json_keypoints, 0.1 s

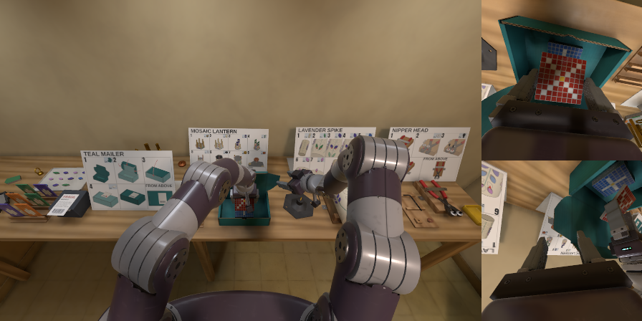R 570 -189 223, 66 43 -61, -66 73 -20, 58. L 537 -16 121, 24 -1 -97, -1 100 -1, 88. Base. Camera 26 -1 861, 72 0 -70, 0 -100 0
{"right": {"points": [490.6, -240.8, 297.0, 595.6, -217.4, 231.0, 544.2, -160.6, 215.7]}, "left": {"points": [508.7, -15.3, 237.5, 537.0, 37.3, 120.4, 537.5, -70.2, 121.5]}, "base": [0.0, 0.0, 0.000]}

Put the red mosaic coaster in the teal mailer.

{"right": {"points": [495.0, -239.5, 297.0, 598.5, -216.5, 228.6, 547.5, -158.9, 215.3]}, "left": {"points": [509.0, -15.2, 227.6, 537.4, 35.1, 110.5, 538.0, -67.9, 111.7]}, "base": [0.1, 0.0, 0.000]}
